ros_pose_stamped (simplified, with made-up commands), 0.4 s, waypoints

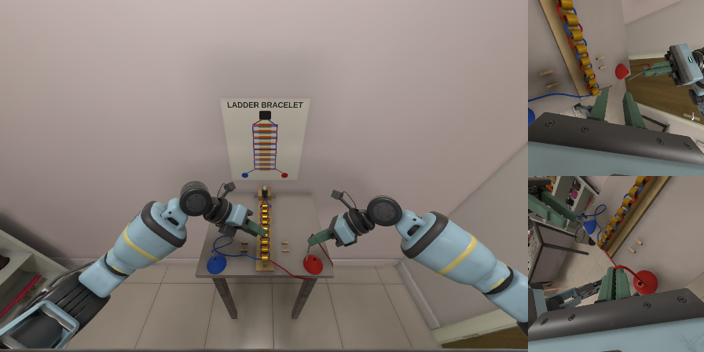R 419 -148 130, 1 71 -70, 74 -47 -47, 3. L 427 17 162, 0 -71 -71, -41 -65 64, 26. Base. Head 0 40. Camera 137 0 620, 77 0 -64, 0 -100 0
right_pose: {position: {x: 0.4188, y: -0.1475, z: 0.1301}, orientation: {x: -0.844, y: -0.375, z: -0.160, w: 0.350}}
right_gripper: {position: 0.0035}
left_pose: {position: {x: 0.4268, y: 0.0174, z: 0.1618}, orientation: {x: 0.904, y: -0.192, z: 0.080, w: 0.374}}
left_gripper: {position: 0.0264}
base: {forward: 0.0000, left: 0.0000, turn_left: 0.000}
head: {pan: 0.000, tilt: 0.699}

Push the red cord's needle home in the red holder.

right_pose: {position: {x: 0.4086, y: -0.1654, z: 0.1250}, orientation: {x: -0.718, y: -0.579, z: -0.246, w: 0.298}}
right_gripper: {position: 0.0004}
left_pose: {position: {x: 0.4302, y: 0.0336, z: 0.1681}, orientation: {x: 0.910, y: -0.162, z: 0.066, w: 0.376}}
